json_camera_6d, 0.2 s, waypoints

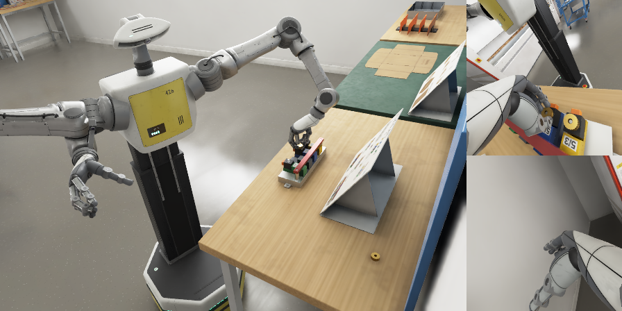R -292 86 820, 87 43 -24, -43 41 -80, 104, tips 9 -10 133, 25 112 135, 7 113 135, -11 113 131. L 291 -49 1481, 11 81 57, 97 -21 10, 17, tips 16 -35 133, 26 -68 134, 6 -69 134, -11 -43 69. Base. Camera 935, -11 -81 -57
{"right": {"position": [-0.292, 0.086, 0.820], "rotation": [0.246, -0.803, -0.544, -0.426, 0.414, -0.804], "gripper": 0.104, "thumb": [0.009, -0.010, 0.133], "index": [0.025, 0.112, 0.135], "middle": [0.007, 0.113, 0.135], "ring": [-0.011, 0.113, 0.131]}, "left": {"position": [0.291, -0.049, 1.481], "rotation": [-0.202, -0.546, 0.813, 0.973, -0.205, 0.104], "gripper": 0.017, "thumb": [0.016, -0.035, 0.133], "index": [0.026, -0.068, 0.134], "middle": [0.006, -0.069, 0.134], "ring": [-0.011, -0.043, 0.069]}, "base": [0.000, 0.000, 0.000]}

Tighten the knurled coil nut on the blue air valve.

{"right": {"position": [-0.292, 0.087, 0.820], "rotation": [0.245, -0.803, -0.544, -0.426, 0.414, -0.804], "gripper": 0.104, "thumb": [0.009, -0.010, 0.133], "index": [0.025, 0.112, 0.135], "middle": [0.007, 0.113, 0.135], "ring": [-0.011, 0.113, 0.131]}, "left": {"position": [0.291, -0.050, 1.481], "rotation": [-0.200, -0.548, 0.812, 0.974, -0.203, 0.103], "gripper": 0.002, "thumb": [0.019, -0.064, 0.121], "index": [0.023, -0.053, 0.130], "middle": [0.006, -0.054, 0.128], "ring": [-0.011, -0.043, 0.064]}, "base": [0.000, 0.000, 0.000]}
